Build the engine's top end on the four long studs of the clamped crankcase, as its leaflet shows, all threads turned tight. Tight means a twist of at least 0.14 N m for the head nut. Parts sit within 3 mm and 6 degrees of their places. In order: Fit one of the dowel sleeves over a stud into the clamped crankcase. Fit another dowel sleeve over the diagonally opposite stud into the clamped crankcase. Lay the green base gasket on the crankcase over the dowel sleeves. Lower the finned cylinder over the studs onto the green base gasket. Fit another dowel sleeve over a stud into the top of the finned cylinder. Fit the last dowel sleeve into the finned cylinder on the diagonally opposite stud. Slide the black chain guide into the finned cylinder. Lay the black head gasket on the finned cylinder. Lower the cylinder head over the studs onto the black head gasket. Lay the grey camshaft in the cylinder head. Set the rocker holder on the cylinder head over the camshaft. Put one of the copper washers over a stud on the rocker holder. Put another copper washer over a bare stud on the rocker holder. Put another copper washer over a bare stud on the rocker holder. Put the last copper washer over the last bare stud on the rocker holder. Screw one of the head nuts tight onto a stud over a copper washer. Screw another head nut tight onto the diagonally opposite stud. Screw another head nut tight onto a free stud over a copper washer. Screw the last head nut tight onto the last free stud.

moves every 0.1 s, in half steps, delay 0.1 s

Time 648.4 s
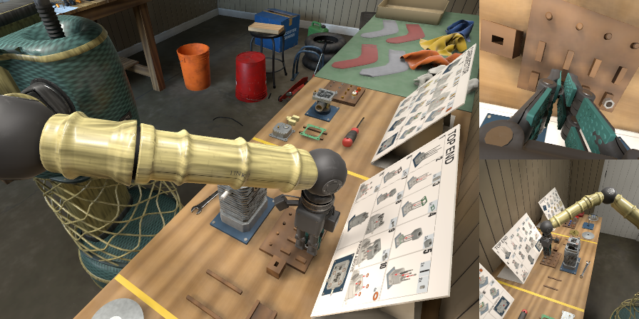C541 R531655352499600500555500583007e419558335

R500482502
R500462502500492500500
R491442511500464500500
R482432518500434500500e471486487
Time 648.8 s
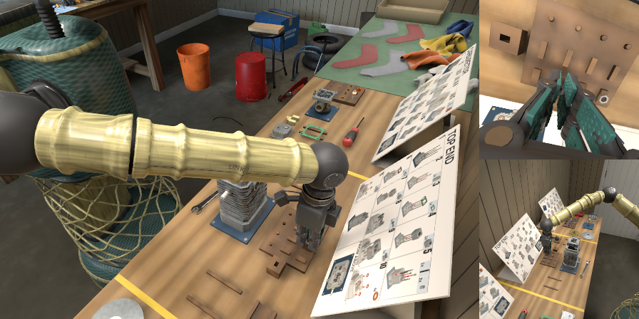C541 R531650353500600500550500587007e418556335

R477432524500416500500e468492481
R475436524500406500500e470494483
R475438526500402500500e471494485
R475436526500402502500e473498485
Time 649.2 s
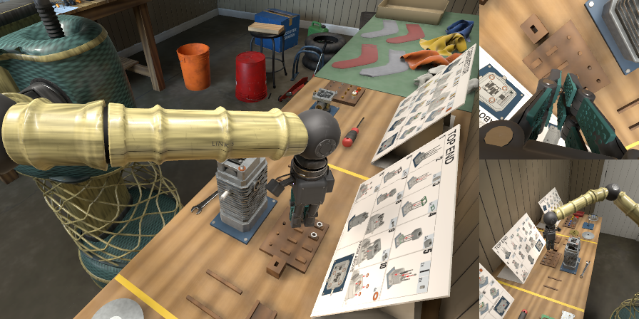C541 R526635358500600500487500599007e411553332

R475436528500404502500e477496488
R475438528500404502500e479496490
R473438525500402500500e479496490
R475438526500402500500e479498490
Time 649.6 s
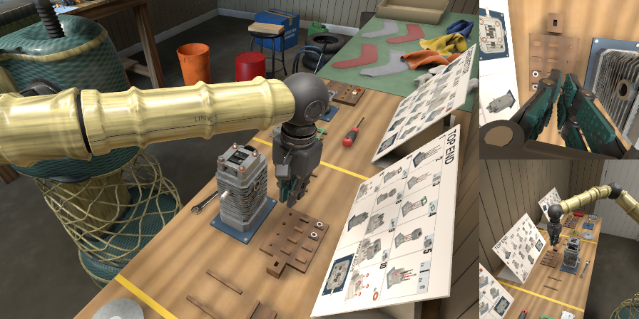C541 R520621363500600500423500564007e406552329

R475438528500402502500e485498492
R475438526500404502500e488498495
R475438526500404502500e488498495
R475442528500402502500e490500495
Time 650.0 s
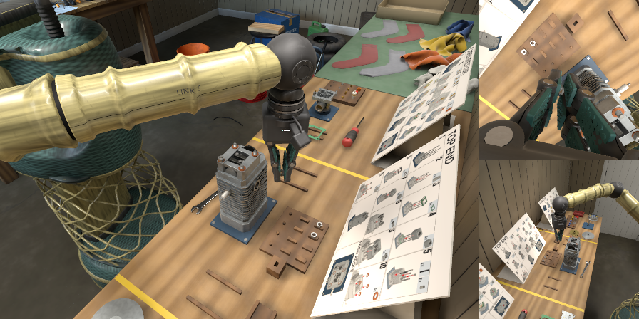C541 R515607369500600500400500495007e402552327

R475456528500402502500e492502495
R475470526500404502500e493510491
R475482526500402500500e495514489
R475492526502402500500e495516489
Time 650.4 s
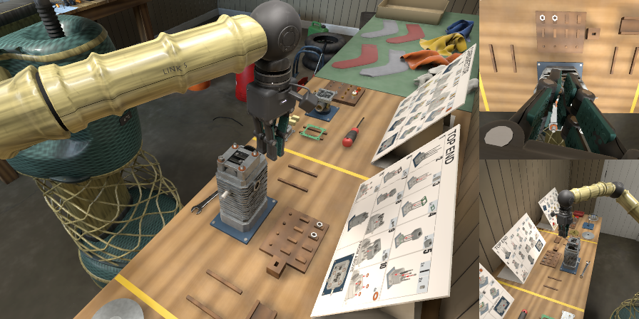C541 R509598374500600499430500428007e400553326

R475496526502404502500e497518490
R477500526500406502500e499522488
R480506522500418500500e499518490
R484510516500438500500e499516492
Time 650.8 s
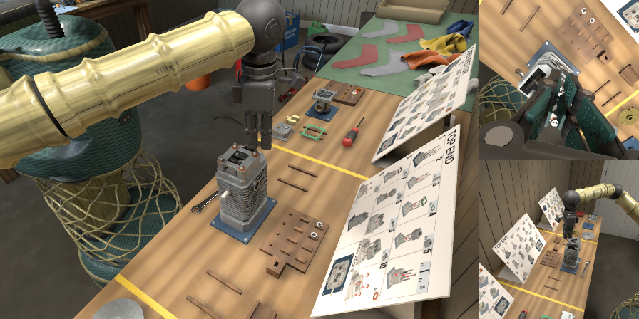C541 R504598380500600500495500400007e399557323

R491514509500464502500
R497520506
R500516502502498500500
R500508500
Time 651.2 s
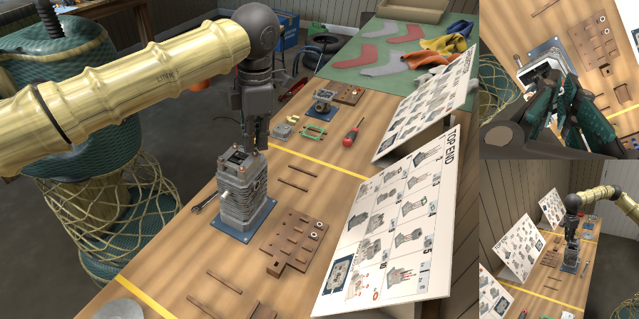C541 R502601381499600500518500402007e399559322

hold
hold
R500500502
hold
hold
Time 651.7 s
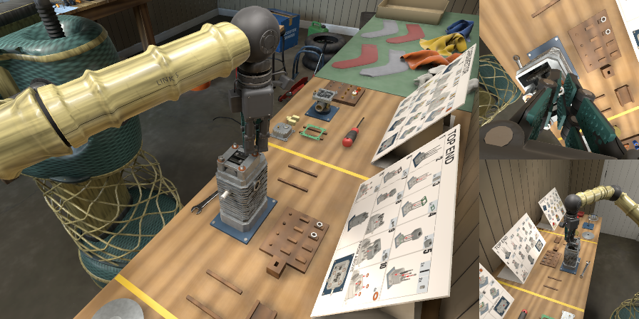C541 R502602381500600501518501402007e399560321

R500504502
R500508502
R500510500
R500510500
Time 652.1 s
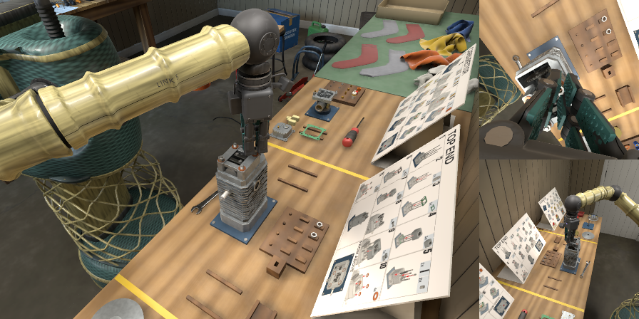C541 R502603381500600501518501402007e399560321

hold
R500502502
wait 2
R500500502498540500500e500494502
R500500502498582500500
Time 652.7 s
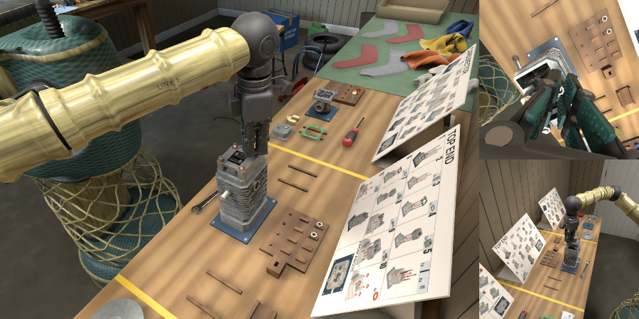C541 R502604381500600501518501402007e399561321

R500500502500598500500
R500500502500602500500e493476509
R500500502500602500500
R500500502500602500500e493476509
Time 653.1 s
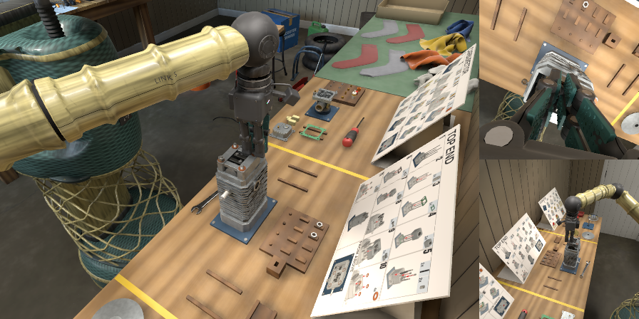C541 R502604381500600500451500413007e397556322

R500500502500604500500
R500500502500604500500e493474511
R500500502500602500500
R500500502500602500500e495472514
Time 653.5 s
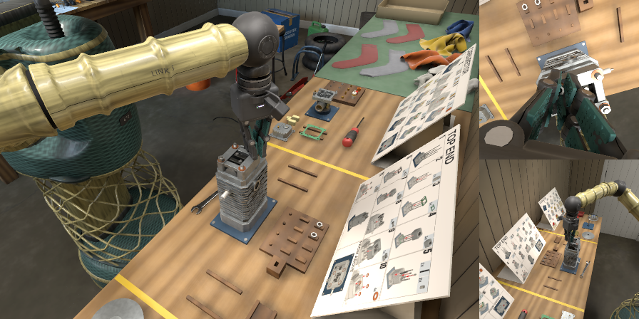C541 R502604381500600500404500473007e396550325

R500500502500604502500
R500500502500606500500e494468517
R500500502500606500500
R500500502500608500500e492466521
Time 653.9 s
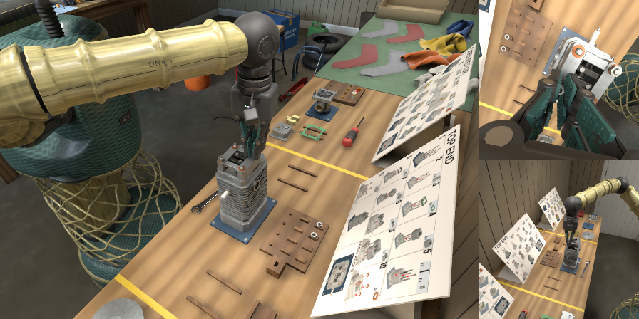C541 R502604381500600500413500550007e394543328

R500500502500608502500
R500500502500606500500e493464525
R500500502498606500500
R500500502500608500500e495460530
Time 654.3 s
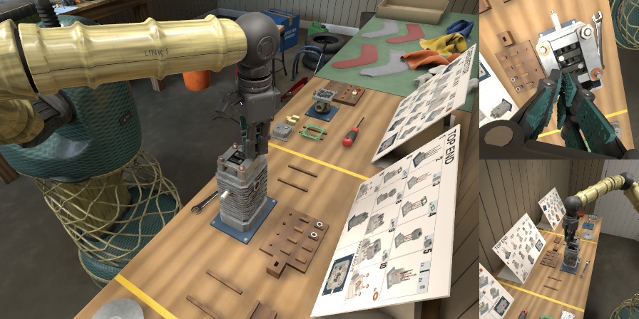C541 R502604381500600500477500597007e392535333

R500500502500610500500
R500500502500608500500e494458536
R500500502500608502500
R500500502500608502500e498456542
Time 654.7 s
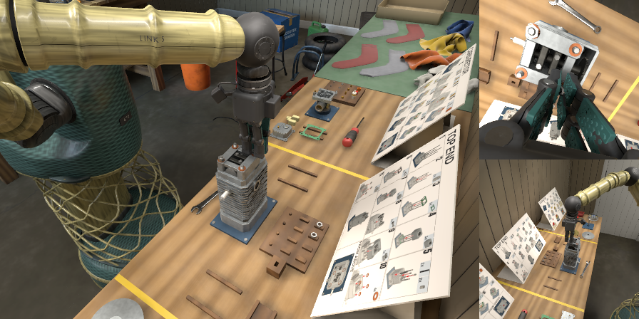C541 R502604381500600500556500583007e390526340

R500500502500610500500
R500500502500612500500e496452554
R500500502498614500500e500452558
R500500502498608500500
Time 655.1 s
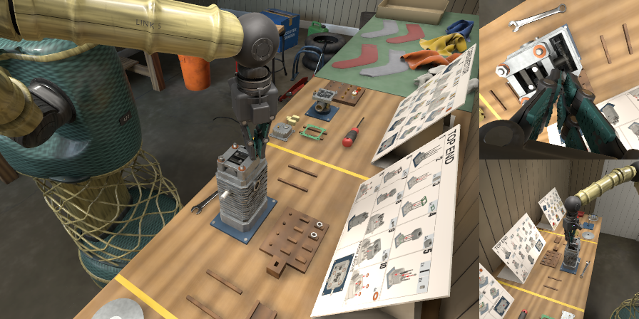C541 R502604381500600501599500513007e389515351

R500500502500600500500e501456564
R500500502500568502500
R500500502500526502500
R500500502500504500500
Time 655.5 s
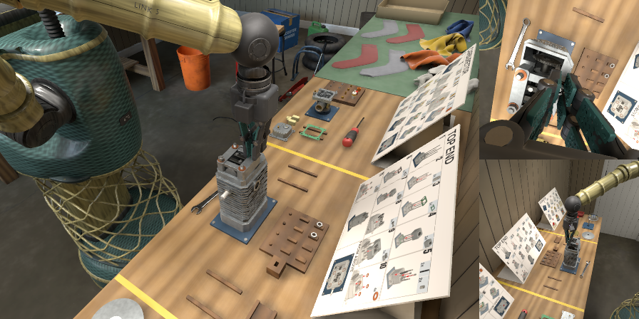C541 R502604381500600500584500445007e390507363

hold
R500500502500500500514
R500500502500498500500
R500498502500496500500
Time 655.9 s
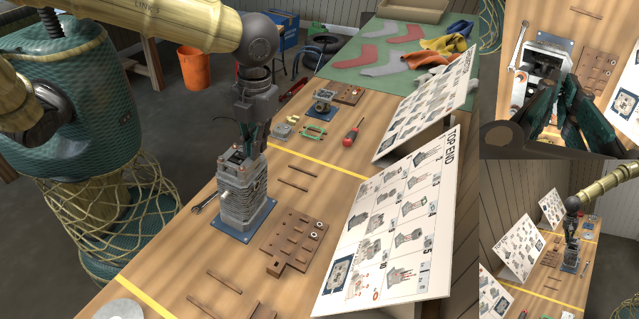C541 R502604381500600500582500443009e390506364

R500498500500468500500e498514476
R500498500500428500500
R500500498500400500500e499546436
R500502500500388500500
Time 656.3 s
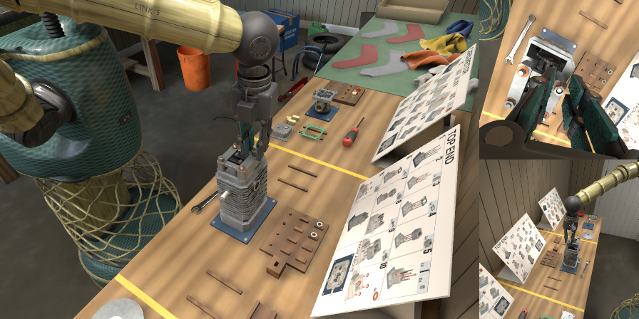C541 R502604381500600500595500467021e389509359

R500500500500386500500e503554436
R500498502500388500500
R500500500500390500500e507550450
R500502502500390500500
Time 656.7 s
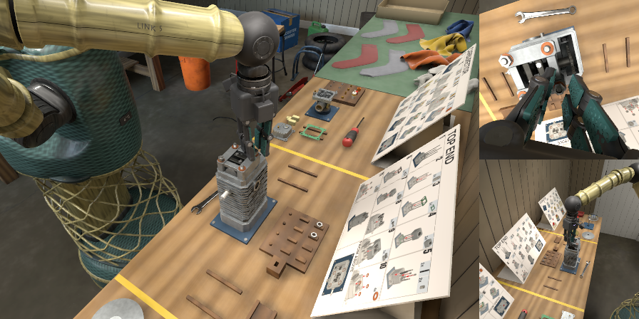C541 R502604381500600500586500550021e390520346

R500502502500390500500e508548459
R500500502500392500500
R500500500500394502500e509544467
R500500500500394502500
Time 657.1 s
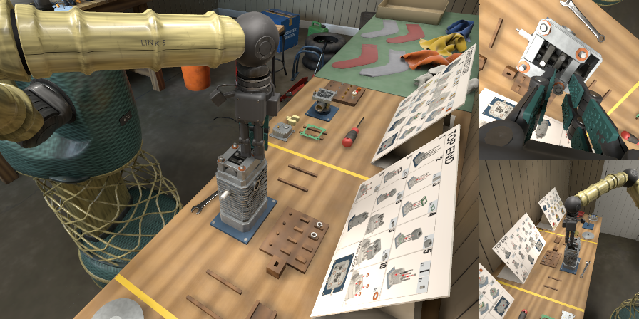C541 R502604381500600500521500598021e391531336

R502500500500394500500e509540473
R500500502500394500500
R500500502500394500500e508536479
R500500502500394500500
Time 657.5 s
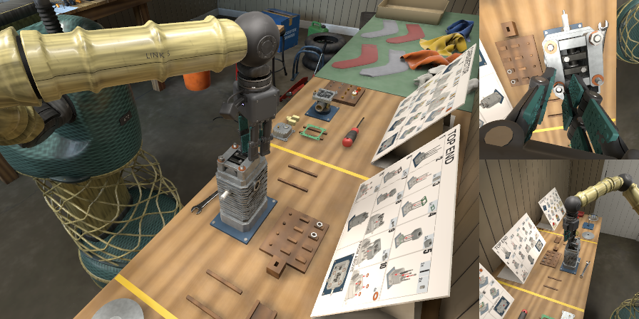C541 R502604381499600500443500582021e393539331

R500500500500394500500e508536481
R500500502500394500500
R500500500500396500500e510534483
R500500502500394500500
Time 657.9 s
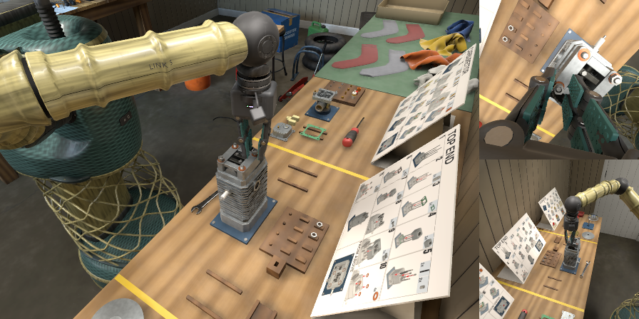C541 R502604381500600500401500515021e395547326

R500502502500394500500e509530487
R500500502500394500500
R500500500500396502500e509530489
R500500500500398502500
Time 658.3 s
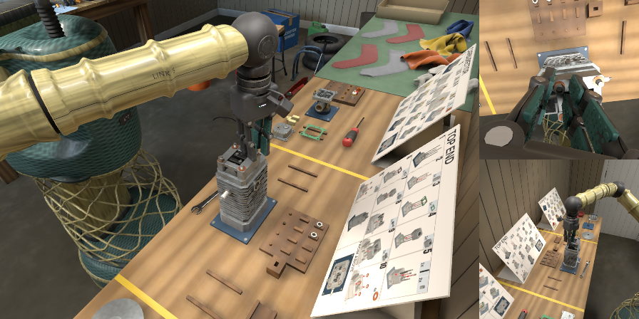C541 R502604381500600500421500439021e396553323

R502500502500400500500e507526491
R500498502500408500500
R500500500500442500500
R500500500500480500479
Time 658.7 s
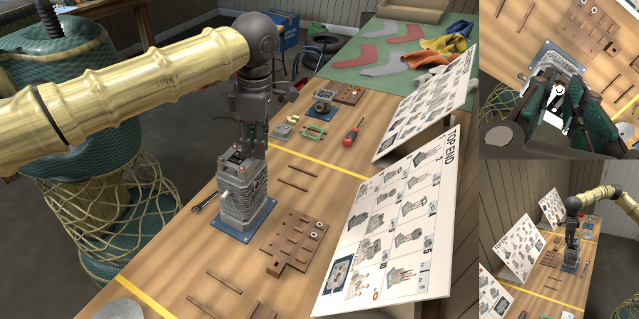C541 R502604381500600500484500401021e398559322

R500500502500500500500
R500498502500510500500
R500500502500544500500e498494502
R500500502500580500500
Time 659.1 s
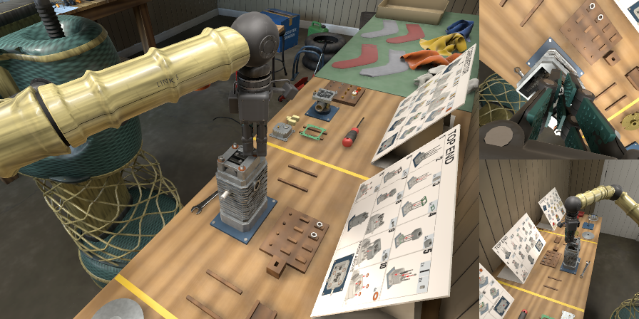C541 R502604381500600500490500401006e398559322

R500500502500598500500e493478507
R500500502500602500500
R500500502500604500500e493476509
R500500502500604500500
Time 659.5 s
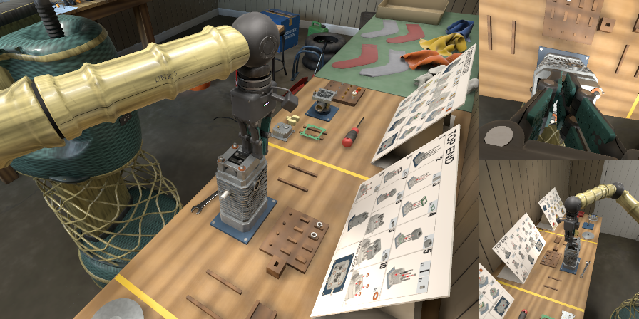C541 R502604381500600500429500430006e397554323

R500500502500606500500e493474511
R500500502500606500500
R500500502500606500500e492470515
R500500502500606500500
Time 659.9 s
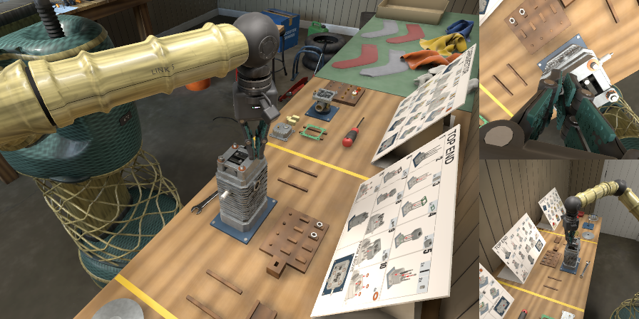C541 R502604381499600500400499502006e395548326

R500500502500606500500e492468517
R500500502498606500500
R500500502500606500500e492466519
R500500502500606500500
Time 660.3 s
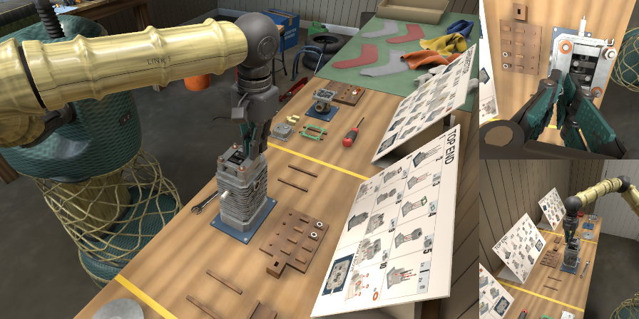C541 R502604381500600500433500574006e393540330

R500500502500606500500e493464525
R500500502500606500500
R500500502500606502500e495462530
R500500502500606502500
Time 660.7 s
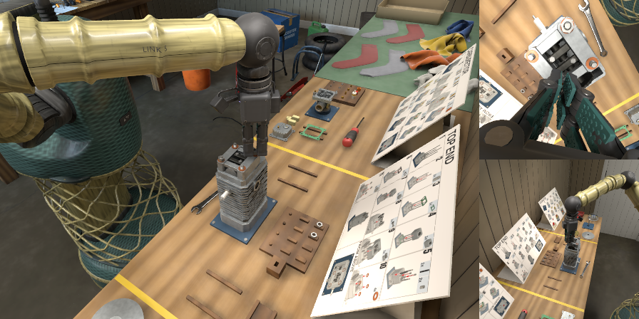C541 R502604381500600500508500600006e391532335

R500500502500608500500e494458536
R500500502500610500500e494458538
R500500502500612500500e495454544
R500500502500612500500
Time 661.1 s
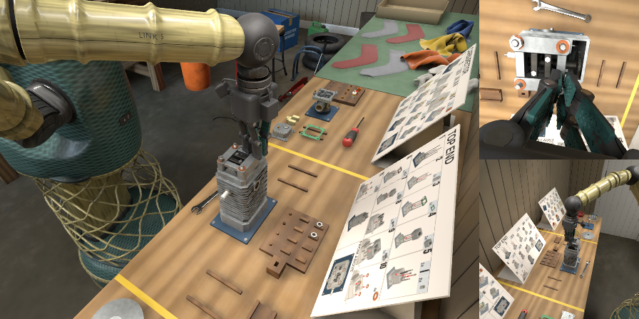C541 R502604381500600501579500562006e390523343

R500500502500614502500e498450556
R500500502500612502500
R500500502500606500500e502454562
R500500502498586500500
